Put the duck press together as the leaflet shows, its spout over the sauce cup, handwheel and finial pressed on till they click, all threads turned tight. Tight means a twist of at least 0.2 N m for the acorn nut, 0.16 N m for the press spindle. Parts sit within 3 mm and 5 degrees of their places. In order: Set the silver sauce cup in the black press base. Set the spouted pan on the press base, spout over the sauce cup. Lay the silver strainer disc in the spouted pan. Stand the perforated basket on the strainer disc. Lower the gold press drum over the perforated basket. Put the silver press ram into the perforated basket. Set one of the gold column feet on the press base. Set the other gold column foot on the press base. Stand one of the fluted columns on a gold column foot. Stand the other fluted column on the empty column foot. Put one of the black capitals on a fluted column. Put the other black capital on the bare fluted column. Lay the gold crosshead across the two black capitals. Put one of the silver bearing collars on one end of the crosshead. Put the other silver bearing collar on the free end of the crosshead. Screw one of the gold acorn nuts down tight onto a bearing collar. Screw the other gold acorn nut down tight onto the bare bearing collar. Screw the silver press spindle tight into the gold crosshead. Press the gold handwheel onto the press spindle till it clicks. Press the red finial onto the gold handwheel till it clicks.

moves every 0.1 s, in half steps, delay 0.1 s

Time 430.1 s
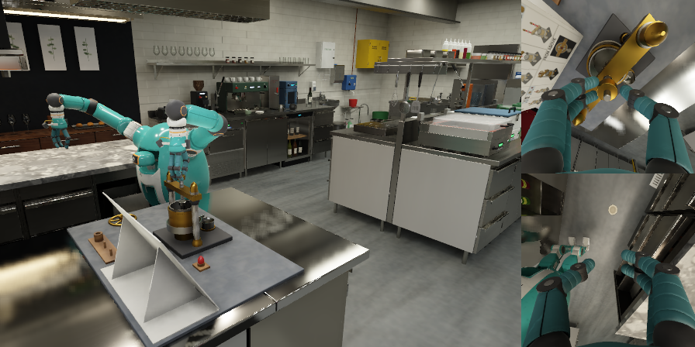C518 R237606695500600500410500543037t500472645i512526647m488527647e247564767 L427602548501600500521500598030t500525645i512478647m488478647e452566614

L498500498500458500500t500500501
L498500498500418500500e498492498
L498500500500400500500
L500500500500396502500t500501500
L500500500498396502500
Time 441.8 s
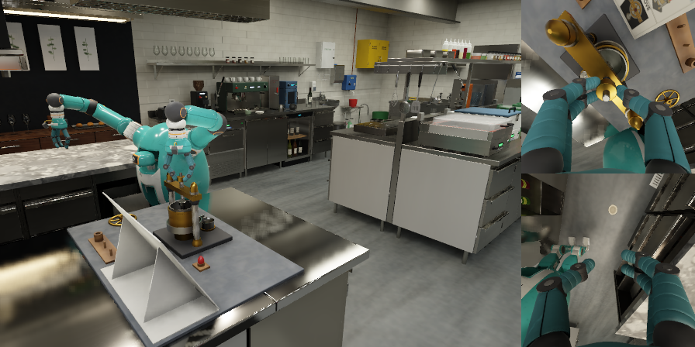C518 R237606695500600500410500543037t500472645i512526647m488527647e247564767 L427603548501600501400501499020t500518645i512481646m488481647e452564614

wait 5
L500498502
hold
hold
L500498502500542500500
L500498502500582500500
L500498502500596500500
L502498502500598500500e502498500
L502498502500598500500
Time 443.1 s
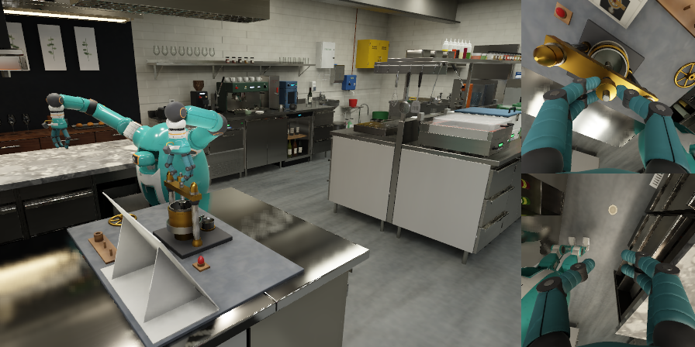C518 R237606695500600500410500543037t500472645i512526647m488527647e247564767 L427603548501600501415500553020t500518645i512482646m488481647e452565615

L502498502500598500500
L504498499500598500500
L504498499500598500500
L504498499500598500500e502498500
L504498499500592500500
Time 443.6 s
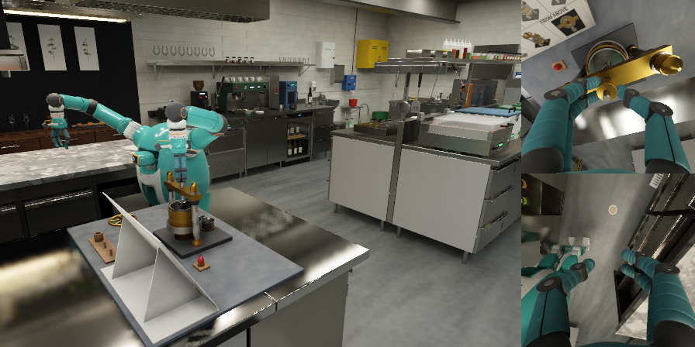C518 R237606696500600500410500543037t500472645i512526647m488527647e247564767 L427603548501600500490500600020t500519645i512482646m488482647e453566615

L502498498500558500500
L502498498
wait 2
Lt500487495i500510497m500510497
Lt500499500i500501500m500501500
Lt500501500i500499500m500499500
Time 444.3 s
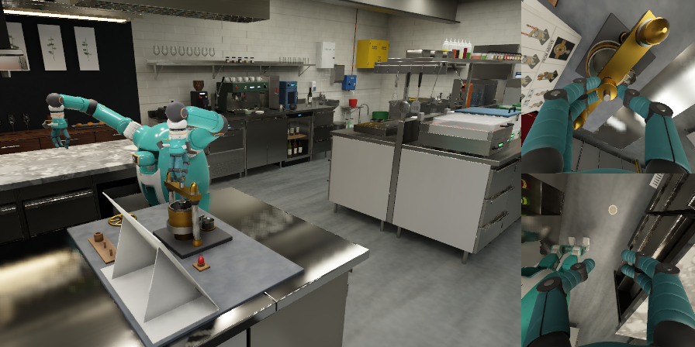C518 R237606696500600500410500543037t500472645i512526647m488527647e247564767 L427603548501600500525500597021t500520645i512481647m488482647e453566614

Lt500502500i500497500m500497500
Lt500503499i500496499m500496499
Lt500504500i500495500m500494500
Lt500504500
Lm500497500
L500500500500478500500t500501500
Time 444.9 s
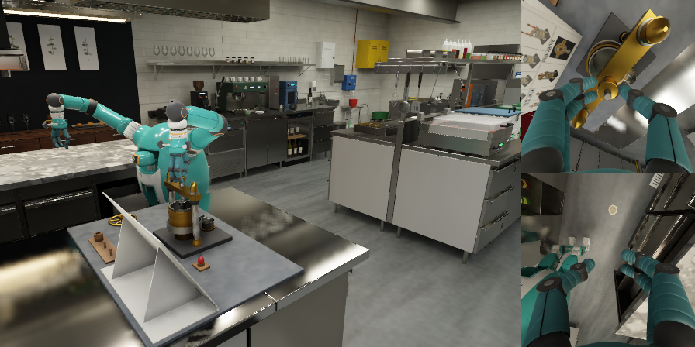C518 R237606695500600500410500543037t500472645i512526647m488527647e247564767 L427603548501600500525500597033t500526645i512476646m488476647e453566614

L498500500500438500500
L496500501500410500500
L496500501500400500500e500492500
L498500498500398500500
L498498498500398500500
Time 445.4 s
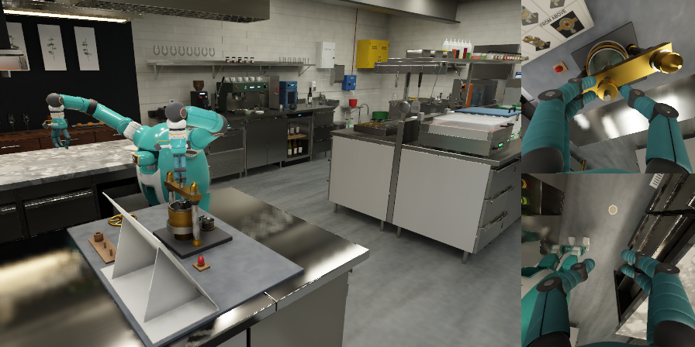C518 R237606695500600501410500543037t500472645i512526647m488527647e247565767 L427603548501600501458500591034t500526645i512475647m488475646e452565614

L500500498500400500500
L500500498500400500500
L500500498500400500500e498492500
L500500498500398500500
L500498500500420500500
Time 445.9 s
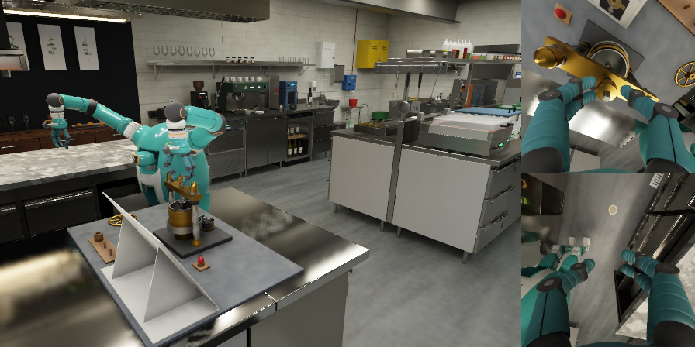C518 R237606695500600500410500543037t500472645i512526647m488527647e247565767 L427603547501600501402501520034t500526645i512475647m488475646e451564614

L500500500500462500500
hold
hold
hold
Lt500495500i500505500m500505500
hold
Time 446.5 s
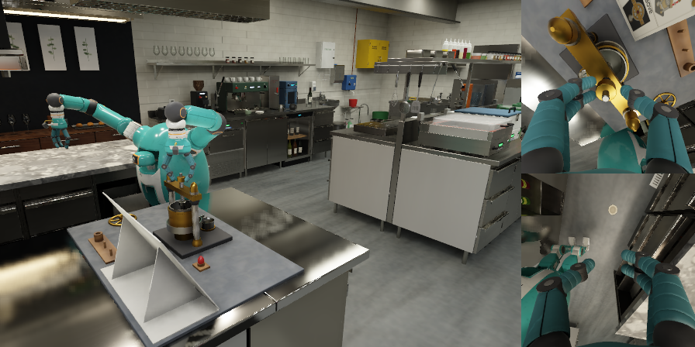C518 R237606695500600500410500543037t500472645i512526647m488527647e247565767 L427603547501600501400501493033t500525645i512476647m488476646e451564614

Li500505500
Lt500495500i500505500m500499500
Lt500495500i500505500m500499500
L500500500t500498500i500501500
Lt500493497i500506497m500507498
Lt500485494i500513495m500514496
Lt500477489i500520492m500520493
Lt500480491i500516494m500516495
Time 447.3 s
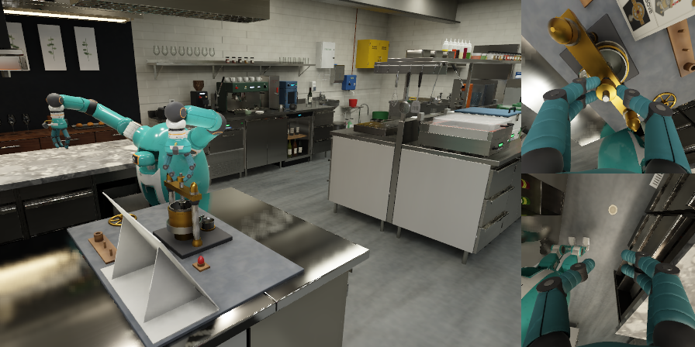C518 R237606695500600500410500543037t500472645i512526647m488527647e247565767 L427603547501600501400501493020t500518645i512483646m488480646e451564614

Lt500483493i500514495m500514496
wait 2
L500498500500524500500
L500498500500550500500
L500500502500560500500t500480491i500516494m500515494
L500500502498556500500t500477489i500518493m500517493
L500498500500536500500t500475488i500520492m500519493
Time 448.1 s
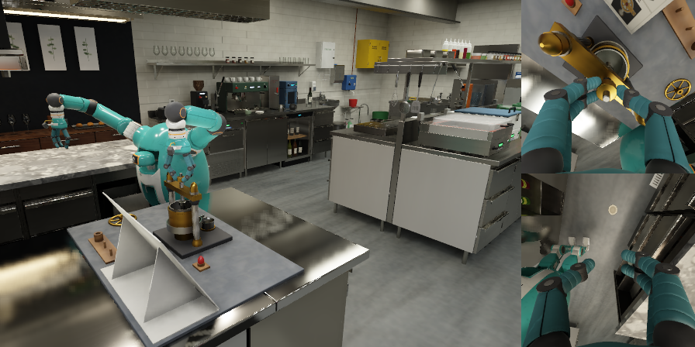C518 R237606696500600500410500543037t500472645i512526647m488527647e247565767 L427603547501600501404501527020t500519645i512483646m488481646e452565614

L500498500500514500500
hold
Li500518493
L500498500500508500500
L500498502500536500500
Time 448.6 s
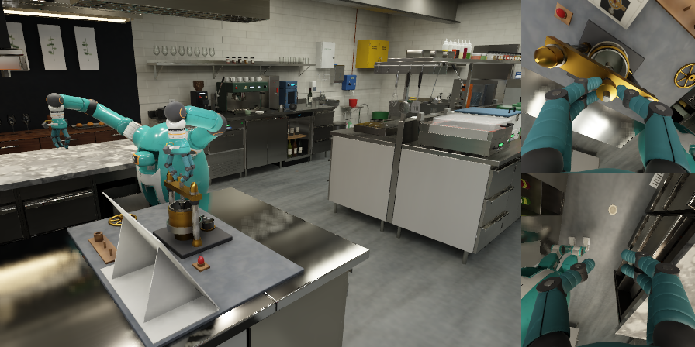C518 R237606695500600500410500543037t500472645i512526647m488527647e247565767 L427603547501600501407501537019t500518645i512483646m488481646e452565614

L500500502500558500500e502496500
L500500502500546500500
hold
Li500513495m500521492
hold
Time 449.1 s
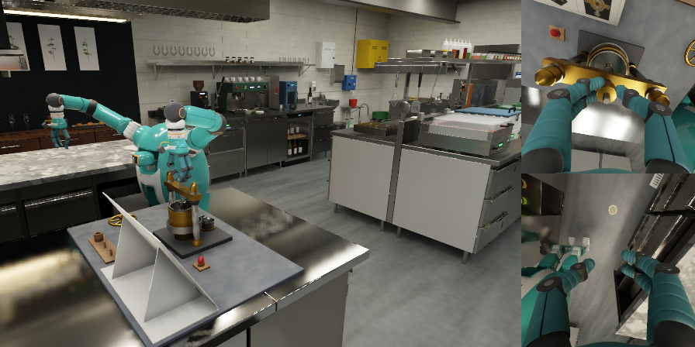C518 R237606695500600500410500543037t500472645i512526647m488527647e247565767 L426603547501600500422501562018t500518645i512487645m488479647e451565614

Lt500481491i500509496m500516494
Lt500493498i500503499m500506499
Lt500501500i500499500m500499500
Lt500502500i500498500m500498500
Lt500503500i500497500m500497500
Lt500504500i500496500m500496500
L503500503t500507500i500490501m500495500
Li500489501m500498500
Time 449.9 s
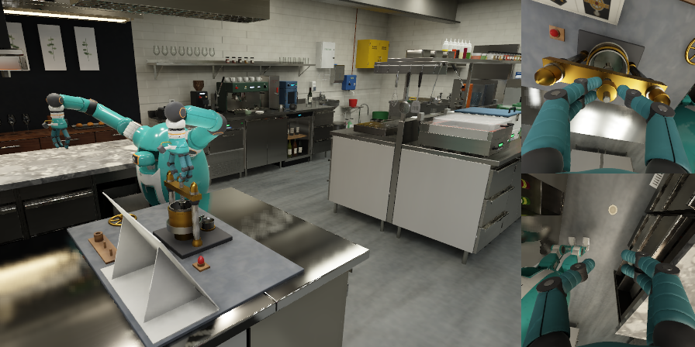C518 R237606695500600500410500543037t500472645i512526647m488527647e247565767 L427603547501600500422500563027t500523645i512482646m488475647e452565614

Lt500503500
Li500497500
hold
Li500501500
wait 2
L500496500
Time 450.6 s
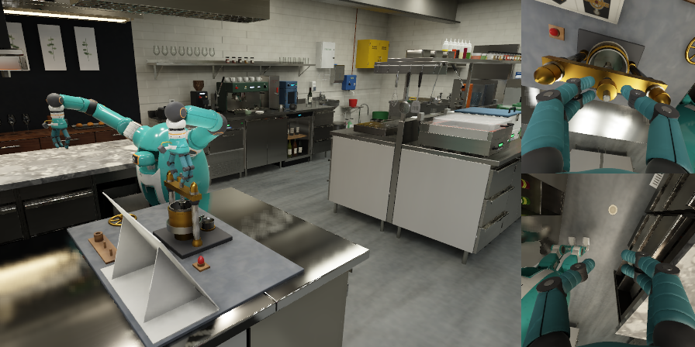C518 R237606695500600500410500543037t500472645i512526647m488527647e247565767 L427603548501600500422500563036t500527645i512474646m488474647e452565614

L500480500
L498460502
L486446511500504500500
L471444525500510500500
L448468542500520500500
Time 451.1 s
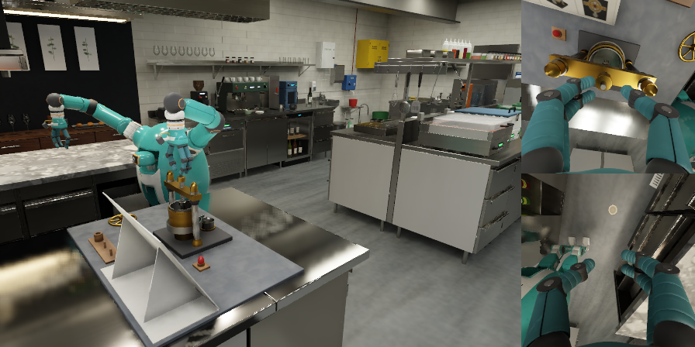C518 R237606695500600500410500543037t500472645i512526647m488527647e247565767 L423592550500600500424500566036t500527645i512474646m488474647e449561615

L431498557500532500500
L423520560500536500500e513498511
L420530557502536500500
L420538553502534500500
L419544551500532500500
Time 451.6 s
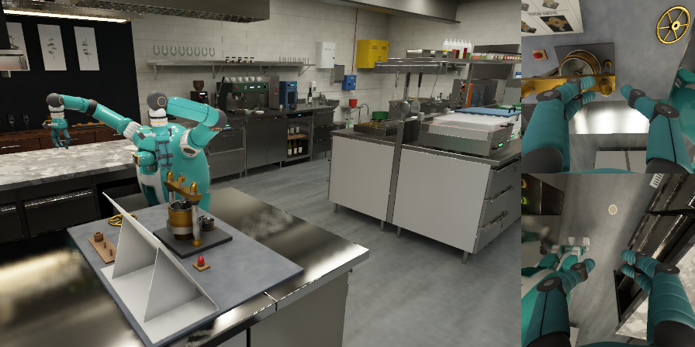C518 R237606696500600500410500543037t500472645i512526647m488527647e246565767 L403597565502600500449501586036t500527645i512474646m488474647e451561616

L421548549500532502500
L422552546502532502500
L424556544502530502500
L425558541500528502500e470494486
L425560539500528502500
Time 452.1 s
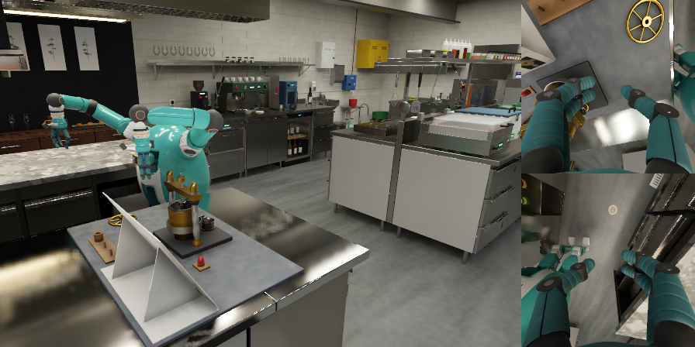C518 R237606695500600500410500543037t500472645i512526647m488527647e247565767 L382612577501600500475500597036t500527645i512474646m488474647e446561613

L427562539500528500500
L428568537500528500500
L429570532500528502500
L433572529500528502500e448506479
L437576529500526502500
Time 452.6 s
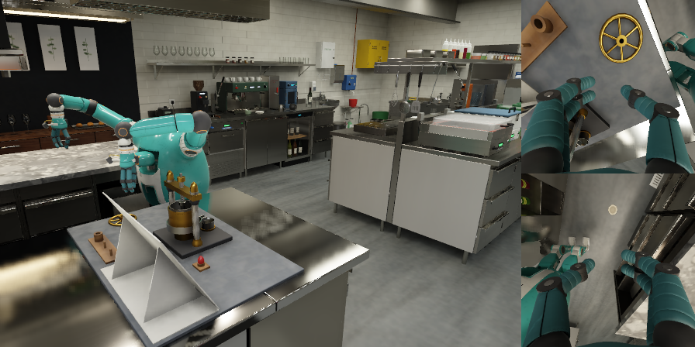C518 R237606695500600500410500543037t500472645i512526647m488527647e246565767 L362630587501600500502500600036t500527645i512474646m488474647e433562607

L443580527500526500500
L449580522500524500500
L462574515500520502500
L475564508500516502500
L489550505500512502500e480514492
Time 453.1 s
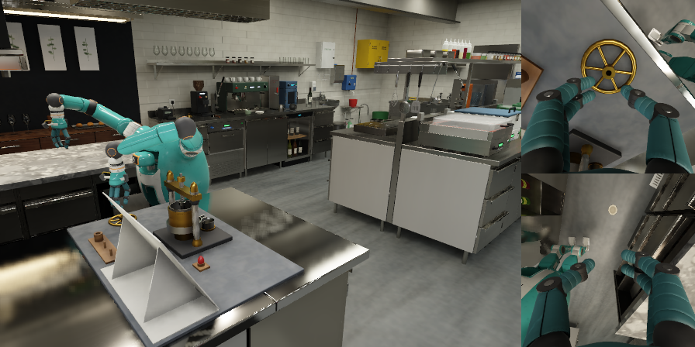C518 R237606695500600500410500543037t500472645i512526647m488527647e246565767 L350651592501600500522500598036t500527645i512474646m488474647e420569601

L497536503e489508496
L500518500
L500506500500500500500
hold
hold
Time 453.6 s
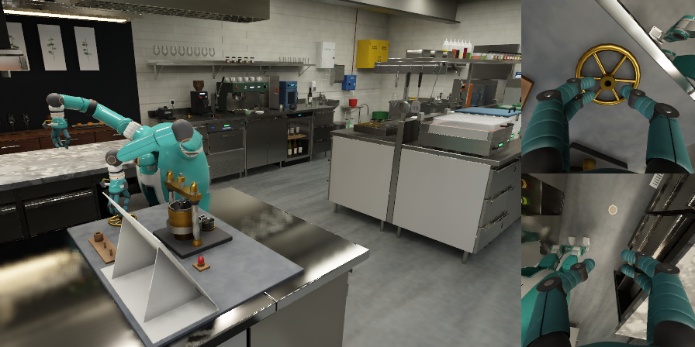C518 R237606695500600500410500543037t500472645i512526647m488527647e247565767 L350656592501600500524499597036t500527645i512474646m488474647e418570601

L500508500500502500500
L500516502500504500500
L500522502500504500500
L500522500
L502520500
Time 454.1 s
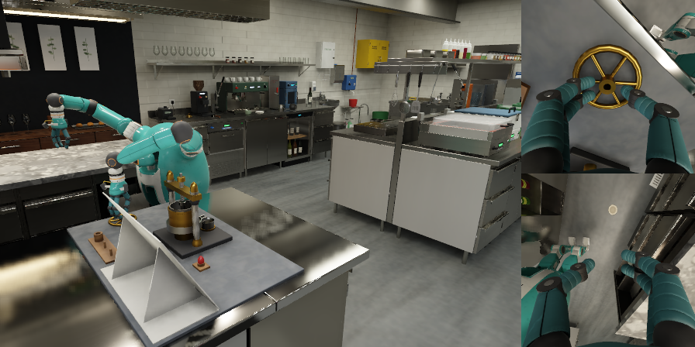C518 R237606695500600500410500543037t500472645i512526647m488527647e247565767 L350660592501600500527499596036t500527645i512474646m488474647e417572600

L500514500
L500508500
hold
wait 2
Lt500495500i500505500m500506499
hold
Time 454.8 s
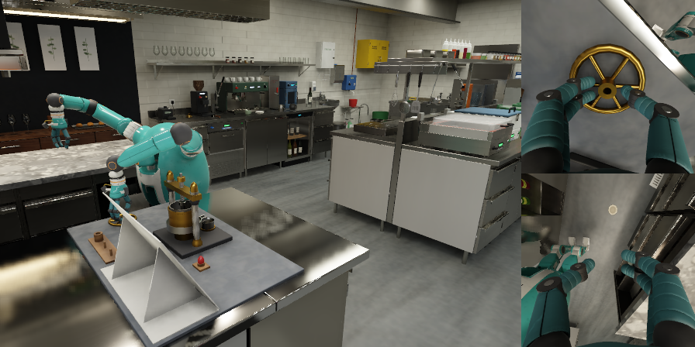C518 R237606695500600500410500543037t500472645i512526647m488527647e247565767 L350662592501600500527500596036t500527645i512474646m488474647e417573599

Lm500506500
Lt500495500i500505500m500505500
Lt500495500i500505500m500504500
Lm500505500
Lt500495500i500505500m500505500
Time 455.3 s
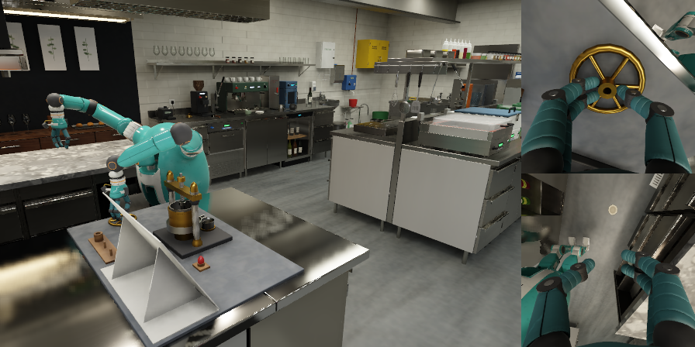C518 R237606695500600500410500543037t500472645i512526647m488527647e247565767 L350662592501600500527500596021t500519645i512481646m488482646e417573599

Lt500501500i500505500m500505500
Lt500499500i500501500m500501500
Lt500487494i500509496m500509496
Lt500474487i500518492m500518492
Lt500466480i500525487m500525487
Lt500468481i500524488m500524488
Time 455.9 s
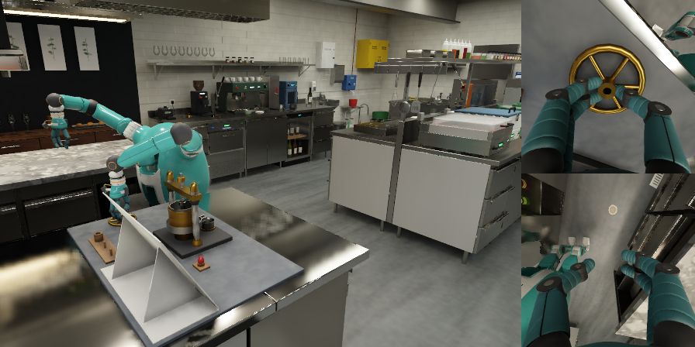C518 R237606695500600500410500543037t500472645i512526647m488527647e247565767 L350662592501600500527500596014t500516644i512484646m488486646e417573599

Lt500469482
Li500524489
Lt500470483
hold
L500490500
L500478500
L501460496500496500500
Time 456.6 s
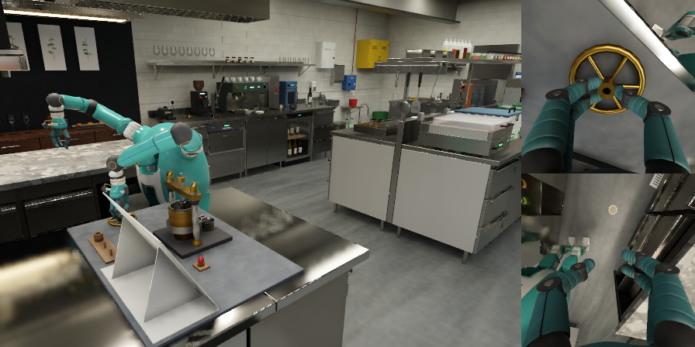C518 R237606695500600500410500543037t500472645i512526647m488527647e246565767 L350660592501600500527500596013t500516644i512484646m488486646e418572600

L506442490500490500500
L514424480500484500500
L524414470500478500500e531468518
L532410462500476500500e533468519
L538412459500478500500e535474519
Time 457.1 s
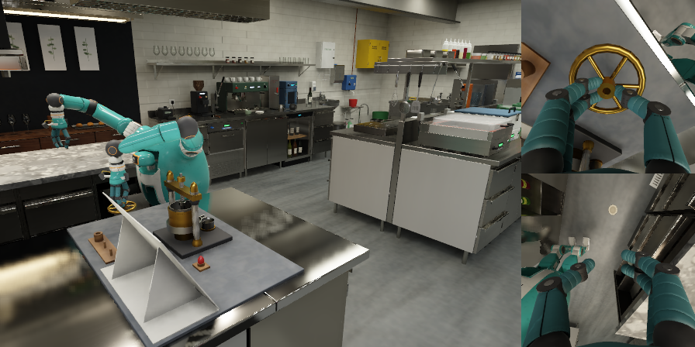C518 R237605695500600500410500543037t500472645i512526647m488527647e247565767 L355640586501600500511500599013t500515644i512484646m488486646e425565604

L539416456500478500500e530480516
L541414456500478500500e528484514
L546418457500478500500e526484515
L550418458500478500500e524484515
L554422459500478498500e521488514
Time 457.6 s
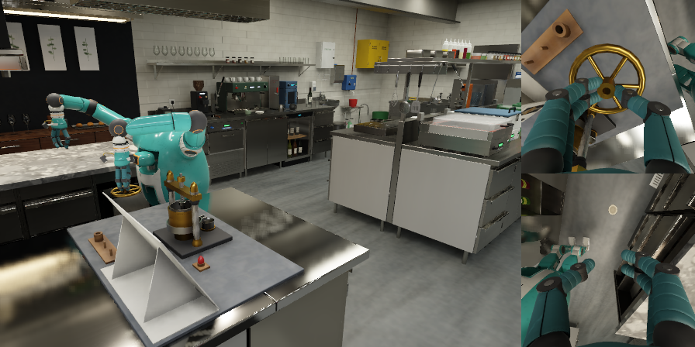C518 R237606695500600500410500543037t500472645i512526647m488527647e247565767 L367618574500600501490499600013t500515644i512484646m488486646e433560608

L558424458500478498500e517488513
L560426458500478500500e515486513
L563428459500478500500
L565434459500476498500
L569434460498476498500
